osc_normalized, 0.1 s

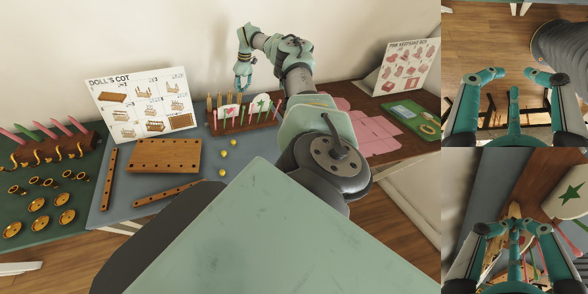R 496 -639 145, 0 0 -100, -85 52 0, 2, tips 0 -10 145, 8 4 146, -8 4 146. L 340 368 325, 0 0 -100, 0 -100 0, 38, tips 0 27 147, 23 -14 147, -23 -13 147. Base. Head -46 54. Camera 76 -53 607, 40 -42 -81, -72 -70 0

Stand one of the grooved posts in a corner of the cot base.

[0.000, 0.000, 0.044, 0.000, 0.000, 0.000, 0.78, 0.000, 0.000, 0.000, 0.000, 0.000, 0.000, 0.000, 0.000, 0.000, 0.000, 0.000, 0.000, 0.000, 0.000, 0.000, 0.47, 0.000, 0.000, 0.000, 0.000, 0.000, 0.000, 0.000, 0.000, 0.000, 0.000, 0.000, 0.000, 0.000, 0.000]
